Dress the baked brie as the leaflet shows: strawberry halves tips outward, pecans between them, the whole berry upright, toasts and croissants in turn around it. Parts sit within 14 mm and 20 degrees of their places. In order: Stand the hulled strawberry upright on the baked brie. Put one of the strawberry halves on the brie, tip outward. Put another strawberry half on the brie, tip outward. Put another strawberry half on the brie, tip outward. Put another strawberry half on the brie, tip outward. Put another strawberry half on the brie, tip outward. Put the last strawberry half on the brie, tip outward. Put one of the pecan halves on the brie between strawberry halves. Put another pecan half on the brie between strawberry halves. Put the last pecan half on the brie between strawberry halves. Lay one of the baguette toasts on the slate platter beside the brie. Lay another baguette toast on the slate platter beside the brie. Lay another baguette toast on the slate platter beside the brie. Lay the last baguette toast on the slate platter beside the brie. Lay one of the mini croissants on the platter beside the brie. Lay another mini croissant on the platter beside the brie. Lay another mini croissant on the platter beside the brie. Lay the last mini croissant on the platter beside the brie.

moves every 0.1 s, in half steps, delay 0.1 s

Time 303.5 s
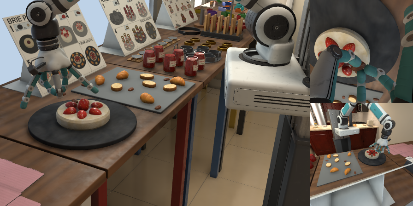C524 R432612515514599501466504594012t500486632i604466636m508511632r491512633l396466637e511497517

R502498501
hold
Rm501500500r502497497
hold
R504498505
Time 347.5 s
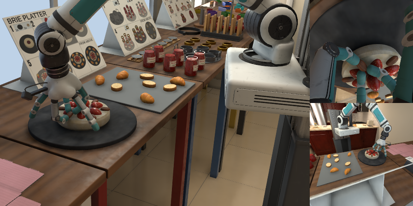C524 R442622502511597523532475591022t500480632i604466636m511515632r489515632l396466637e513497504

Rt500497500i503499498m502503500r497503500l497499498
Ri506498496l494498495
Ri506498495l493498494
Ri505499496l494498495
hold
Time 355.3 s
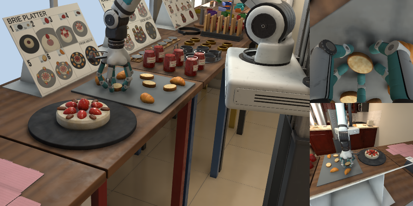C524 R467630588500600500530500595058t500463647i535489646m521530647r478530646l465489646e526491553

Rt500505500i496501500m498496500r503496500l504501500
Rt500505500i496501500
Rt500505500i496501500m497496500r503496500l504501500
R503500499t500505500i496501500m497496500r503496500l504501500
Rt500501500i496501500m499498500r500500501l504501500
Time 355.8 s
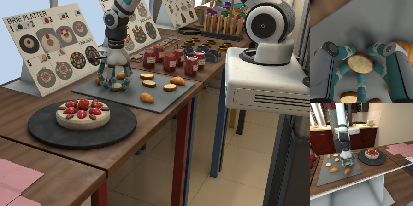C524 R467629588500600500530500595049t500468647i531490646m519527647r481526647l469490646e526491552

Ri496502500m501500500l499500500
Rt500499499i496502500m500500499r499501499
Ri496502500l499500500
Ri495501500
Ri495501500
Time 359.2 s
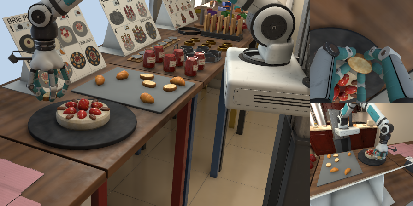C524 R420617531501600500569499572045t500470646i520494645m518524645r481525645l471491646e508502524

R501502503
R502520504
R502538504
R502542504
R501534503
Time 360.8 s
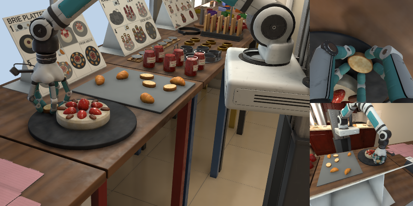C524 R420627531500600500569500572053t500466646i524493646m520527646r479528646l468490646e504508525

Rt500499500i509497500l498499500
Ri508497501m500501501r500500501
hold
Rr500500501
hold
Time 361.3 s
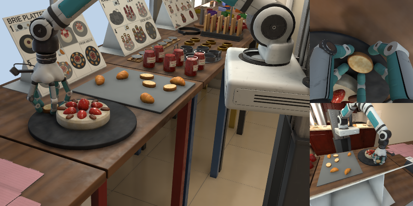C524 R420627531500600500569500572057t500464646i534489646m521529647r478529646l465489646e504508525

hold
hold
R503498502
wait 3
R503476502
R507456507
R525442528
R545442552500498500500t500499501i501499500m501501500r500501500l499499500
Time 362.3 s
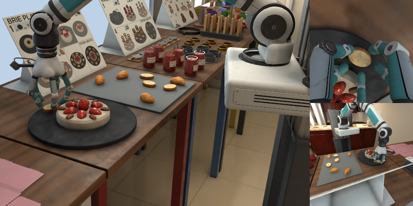C524 R421622532500600500569500572057t500464646i534489647m521529647r478529647l465489646e506505525

R559454571
R568472579500498500500t500499500
R570484583i501500500
R572490584501496498500
R574492585
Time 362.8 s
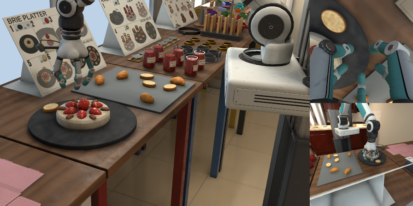C524 R437613552499600500568501573059t500463646i535488647m522530647r478530647l464488647e517491532

R572492584500498500500
R571492586500498500500
R572492584
R572492584501498498500
R572492584
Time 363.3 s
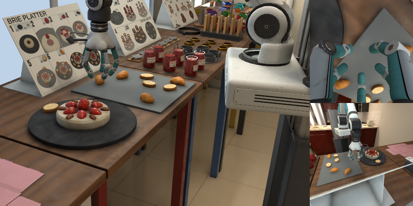C524 R456611575499600500566501575059t500462646i536488647m522530647r478530647l464488647e527484542

R572492584500498500500
R572492584500496500500
R572492584
R573494583501498498500
R572492584
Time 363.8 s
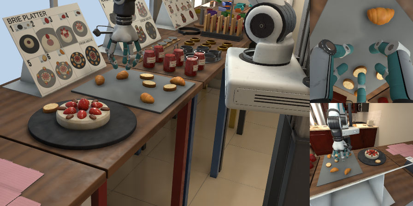C524 R475610598499600499564501577059t500462646i536488647m522530647r478530647l464488647e537481551

R570492583501498498500
R568496579
R565500573500498500500
R551506557502496501500
R535512539
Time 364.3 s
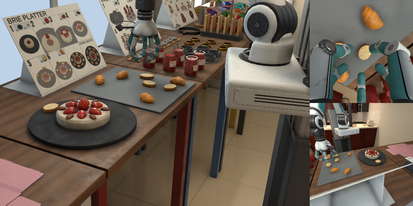C524 R493609619499600499563501578059t500462646i536488647m522530647r478530647l464488647e544481560

R517508518
R507502504501500498500
hold
hold
hold
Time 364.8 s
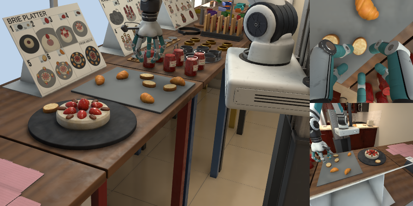C524 R496611623500600500562500578059t500462646i536488647m522530647r478530647l464488647e546483563

hold
R500498496
hold
hold
hold
R502520497500502500500
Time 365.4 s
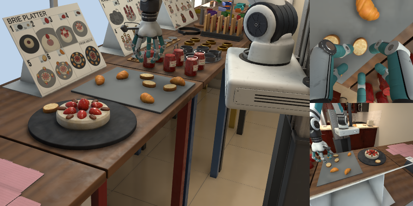C524 R496611622500600500562500578059t500462646i536488647m522530647r478530647l464488647e545482562

R500542496500504500500
R500558496500504500500
R502560497500504500500
R502554497
R501540498
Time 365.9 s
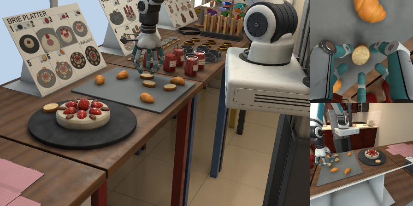C524 R496624621501600500564500576059t500462646i536488647m522530647r478530647l464488647e542488566

R501526498
R503516499
R503506499
hold
R502500497
Rt500501500i498501500m499499500r501498500l501501500
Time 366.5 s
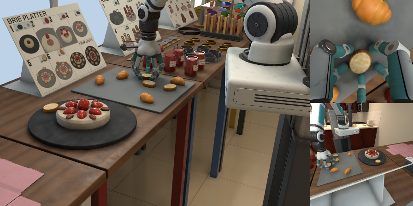C524 R496629622500600500564500576059t500462646i536488647m522530647r479530647l464488647e539491569

Rt500504500i495502500m497496500r503495500l505502500
hold
Rt500504500i495501500m497496500r503496500l505501500
Rt500504500i495501500m497496500r503496500l505502500
Rt500504500i495501500m497496500r503496500l505502500
Rt500499500i500500499m497496500r500499500l500500499
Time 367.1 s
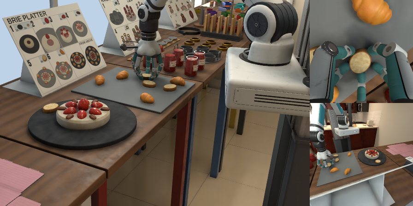C524 R496629621500600500564500576049t500467647i531490647m519526647r481526647l469490647e539491569

Ri500500499m497496500l500500499
Rm497496500
Rm497496500
Rm497496500
Rm497496500
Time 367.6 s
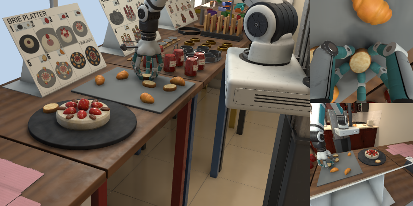C524 R496629621500600500564500576044t500466647i532490646m515520647r482526647l469490646e539491569

Rt500502499i497501499m498498498r502497498l503501499
Rt500505499i494502498m496495497r505494497l506502498
hold
Rt500504499
Rr503495498
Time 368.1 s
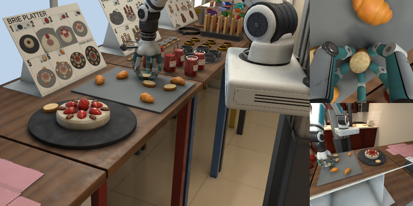C524 R496630621500600500564500576040t500467646i530490646m513518646r483524646l470490646e539491569

hold
Rl505502498
R501496498
R501478498500502500500
R498458492m498498499
R487446468502506501500
R475446439500510500500
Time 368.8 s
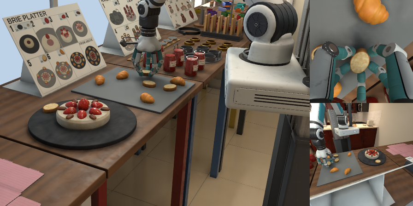C524 R495624620500600500566500576039t500468646i530491646m512517646r483524646l471490646e541489567

R466458416500512500500
R462474404500514500500r502496499
R461486399500514500500
R459492400497512501500i495501499
R459494400497512501500m499498499
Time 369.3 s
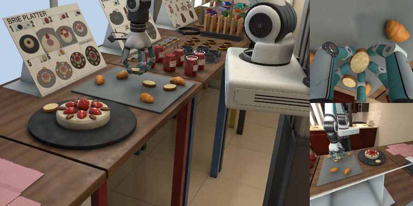C524 R485616597500600501574499567038t500468646i530491646m512517646r483524646l471490646e540480553

R459494400500512500500
R459494400500512500500i495501498
R459494400499512502500
R459494400499512502500
R458494402499512502500t500503499
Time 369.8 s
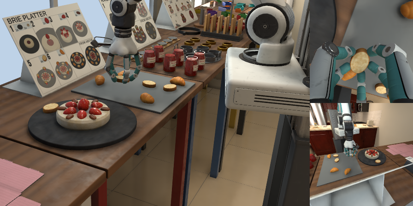C524 R474615570500600501581500558038t500468646i529491646m512517646r483524646l471490646e537478541

R461498406497512501500m499499499
R465502414497512501500
R474508433500512500500
R483510456500512500500
R492508478
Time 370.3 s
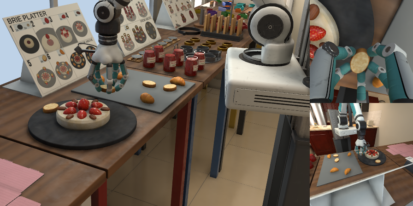C524 R464616547500600501587499549038t500469646i529491646m512517645r483524646l471490646e532478531

hold
hold
R502498501
R502498501499500502500
hold
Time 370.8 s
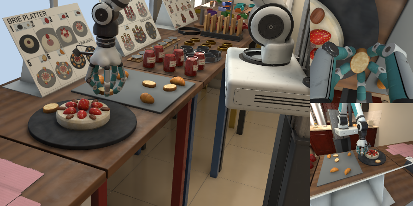C524 R463617546500600500588500547038t500469646i529491646m512517645r483524646l471490646e531479530

R502510501
R503532502
R502544504
R501540503
R502528501
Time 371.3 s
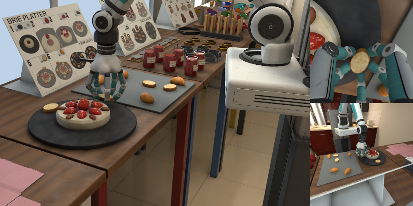C524 R463624546500600500588500547038t500469646i529491646m512517645r483524646l471490646e527482531

R503518499
R503508499t500501499i497501499r501498499l502501499
R502502501t500499500i499500500m500499500r500499500l501500500
Ri501500500m500501500r500501500l499500500
Rt500499500m501501500r499501500
Rt500499500i501500500m501501500l499500500
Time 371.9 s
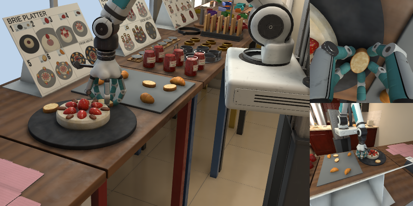C524 R463628546500600500588500547040t500467646i530490646m512517646r482525647l470490646e524484532

Rt500499500i501499500m501501500r499501500l498500500
Rt500496500i504498500m502503500r498503500l496499500
Rm502503500r498503500
Rm503504500r498503500
Ri501500500m505506500r498502500
Rt500501500m506508501
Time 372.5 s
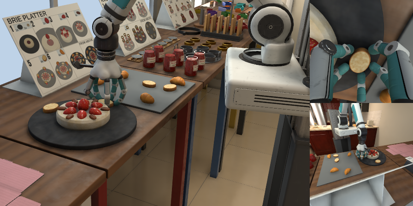C524 R463628546500600500588500547049t500463646i534489646m515521646r480528646l466489646e524484532

Rt500501500m505507501r499501500
Rl499500500
hold
hold
hold
hold
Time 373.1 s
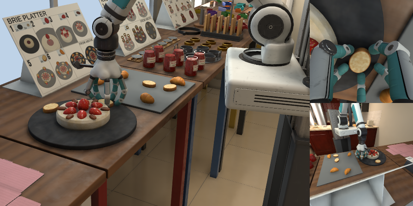C524 R463628546500600500588500547056t500464646i534489646m521529647r478529647l465489646e524484532

R503500502
hold
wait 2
R503476502500498500500r500501500
R507454507500496500500
R528440523500490500500
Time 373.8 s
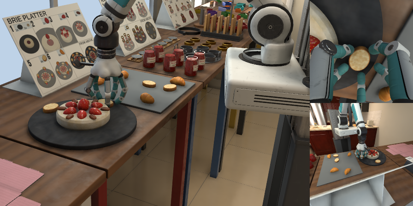C524 R464625546500600500588500548056t500464646i534489646m521529647r479529646l465489646e525483532

R553442543500482500500t500499500i501499500m501501500l499499500
R574454559500480500500
R583470567500480500500
R585482571500480500500
R585486571501478498500
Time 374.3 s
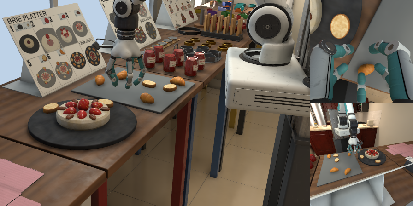C524 R480613560499600500579501561058t500463646i535488646m522530647r478530646l464488646e540474534

R588488571501478498500
R588488571501480498500
R588490571501480498500
R588490571501480498500
R584492568501480498500
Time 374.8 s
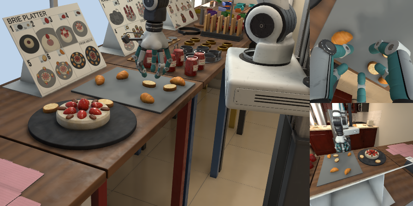C524 R503610579499600500565501576058t500463646i535488646m522530647r478530646l464488646e553469539

R579496562501478498500
R561504549501478498500
R542510534501480498500
R520510517501488498500
hold
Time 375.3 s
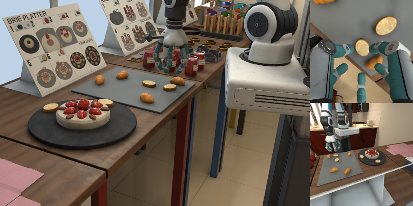C524 R519611592500600499550501587058t500463646i535488646m522530647r478530646l464488646e560468544

hold
R501498498
hold
hold
R502520501
R501542498
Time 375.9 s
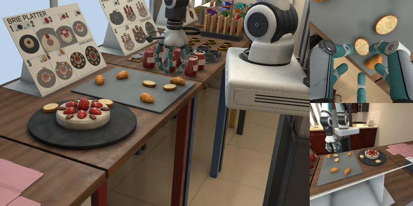C524 R519611592500600500550500587058t500463646i535488646m522530647r478530646l464488646e560468544

R501558498
R501562498
R501554498
R501542498
R501526498
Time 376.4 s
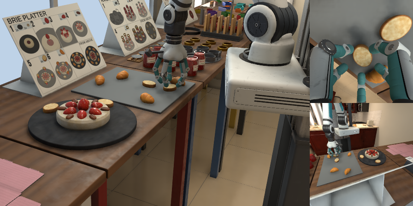C524 R519625592500600500550500587058t500463646i535488646m522530647r478530646l464488646e552475553

R503516499
R503506499
hold
R501500498m500501500r499501500
Ri499501500m499499500r500499500
Rt500504500i496502500m497497500r502496500l504501500
